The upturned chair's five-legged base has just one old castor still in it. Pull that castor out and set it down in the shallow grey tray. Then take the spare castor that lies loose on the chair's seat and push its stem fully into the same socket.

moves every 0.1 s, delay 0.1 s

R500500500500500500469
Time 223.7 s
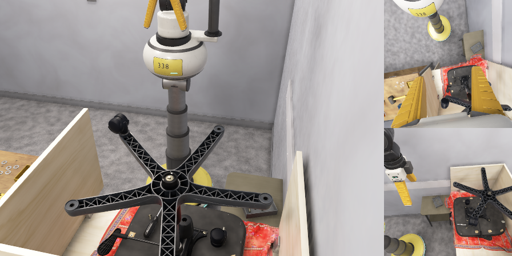C535 R477605554500600500598500478111e479512660

R499501499500497500500
R498502496500493500500
R495505489500488499500
R490509481501484499500
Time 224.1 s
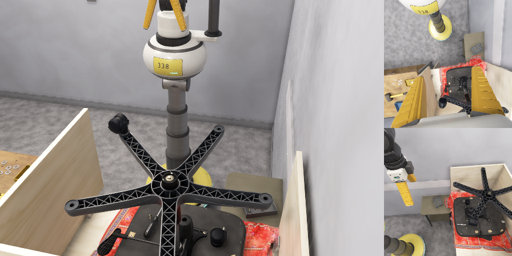C535 R475607551501600500600499491083e479512658

R486514473501483500500
R483516467500483500500
R481518463500482499500
R481518463500482499500
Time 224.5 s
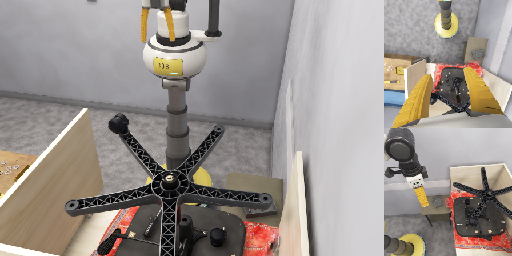C535 R469613539502600502599498514080e477514642

R480519462500482500500
R481519462500483500500
R481518463500482500500
R480518463499482500500
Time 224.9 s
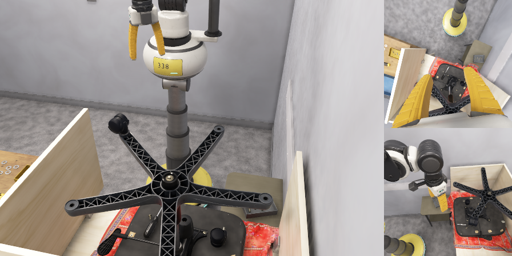C535 R460621522502600503591497541080e473521623

R481518464499483500500
R481518463500482500500
R481518463500482500500
R481518463499482500500
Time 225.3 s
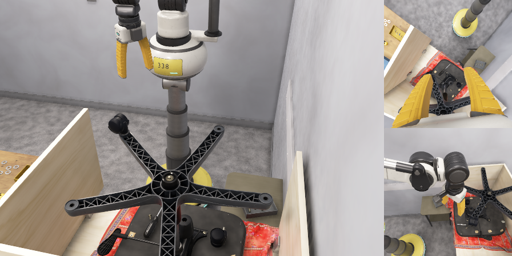C535 R452629507502600504578496563080e469530607

R480519463499482499500
R481519464500483499500
R482520464500483500500
R482523464499484500500
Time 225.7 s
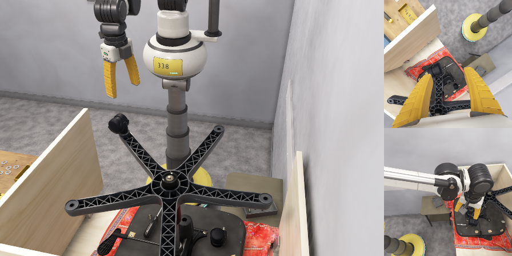C535 R442639489502600506555494583080e464545592

R485522472499487500500
R490519482499491500500
R495513491499495500500
hold
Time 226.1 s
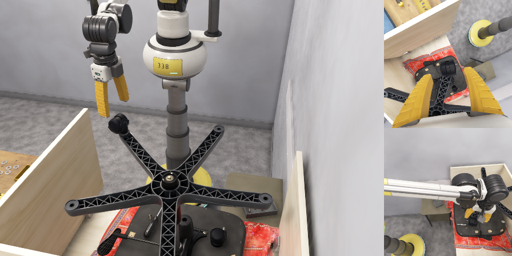C535 R438646482502600506545494589080e461557584

hold
hold
R501502500
R501513502
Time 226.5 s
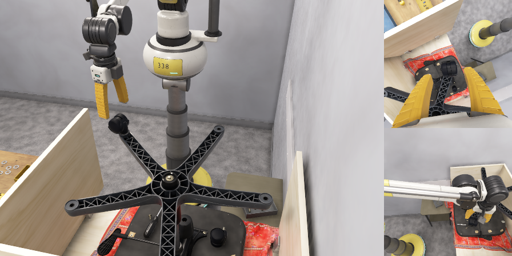C535 R438646482502600505545495589080e461557584

R502525504
R502532505
R502533504
R501528502
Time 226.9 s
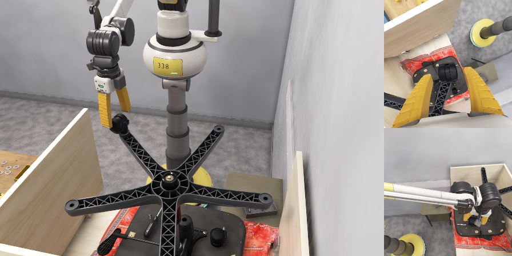C535 R439660484502600505545495589080e461560582

R501521501
R500512501
hold
hold
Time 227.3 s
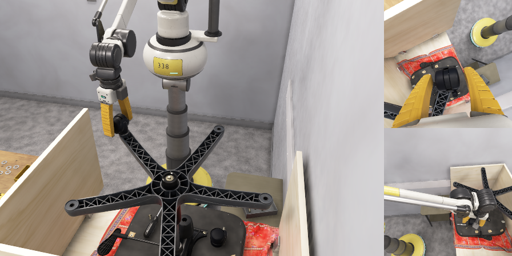C535 R439665484502600505545495589080e461562581

hold
R500500500500500500460
R500500500500500500460
R500500500500500500460
hold
R500500500500500500460
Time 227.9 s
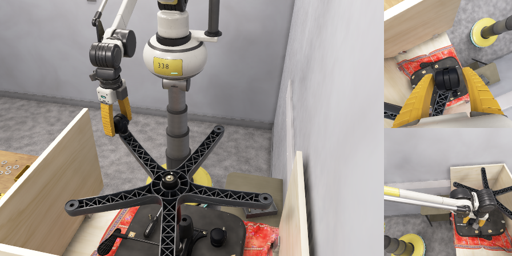C535 R439665484502600505545495589049e461562581

R500500500500500500460
R500500500500500500490
R500500500500500500490
R500498500500500500490
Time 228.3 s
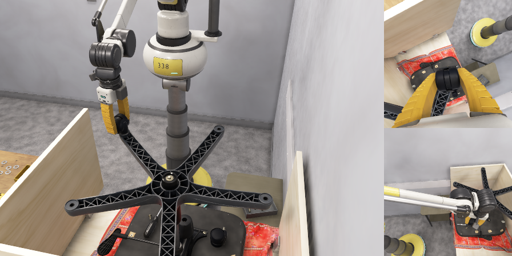C535 R439664484502600505545494589047e461562581

R500494500
R500491500
R500487500
R500483500
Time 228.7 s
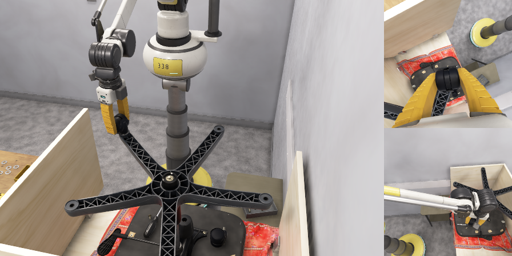C535 R439664483502600505545494589048e461562581

R500479501
R500475502
R500478500
R500477497
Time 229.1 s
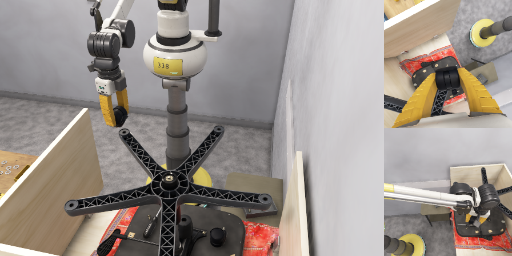C535 R439653483502600505545494589047e461558583

R500475498
R500479500
R499489501
hold
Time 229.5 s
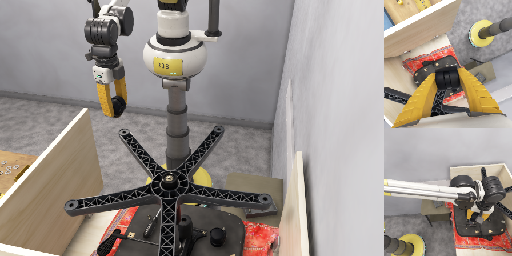C535 R439646483502600505545495589047e461556585

R500501499
hold
R507500503499501500500
R519503506499504500500
